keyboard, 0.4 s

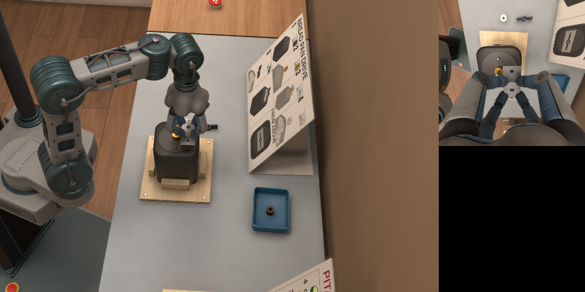R -51 1131 916, 1 100 0, 70 -1 -72, 28, tips 0 -23 157, 24 0 157, 0 24 157, -23 0 157. Base. Camera 1360, 2 80 60, 100 -3 0

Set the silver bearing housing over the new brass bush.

> a27 f5 w15 x15
